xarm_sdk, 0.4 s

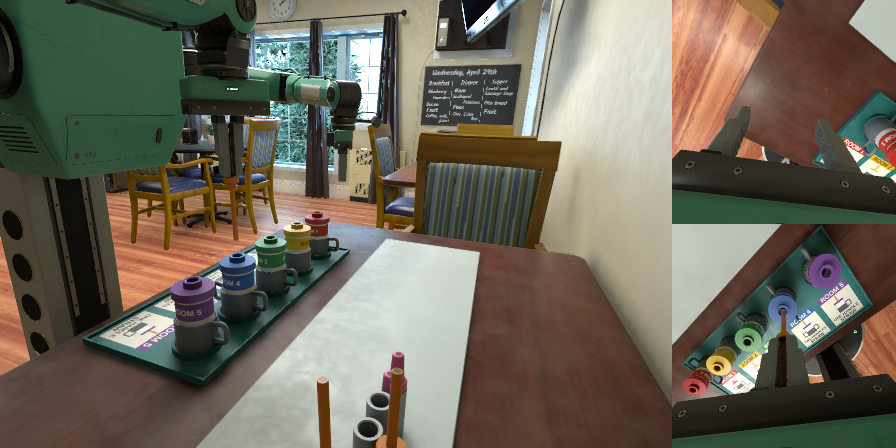R 443 -86 245, 1 0 -100, -53 -85 0, 7. L 417 433 160, 0 0 -100, 38 -93 0, 72. Base. Camera 791 -539 326, -36 89 -28, 93 38 2
right.set_servo_cartesian([442.9, -85.7, 245.3, -180.0, -0.3, -32.0])
right.set_gripper_position(51)
left.set_servo_cartesian([417.4, 433.5, 160.0, 179.9, 0.0, 22.2])
left.set_gripper_position(557)
base.move(0.0, 0.0, 0.0)

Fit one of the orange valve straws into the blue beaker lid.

right.set_servo_cartesian([438.8, -83.0, 235.5, -179.9, 0.0, -32.0])
right.set_gripper_position(41)
left.set_servo_cartesian([417.8, 432.7, 160.1, 179.9, 0.0, 22.2])
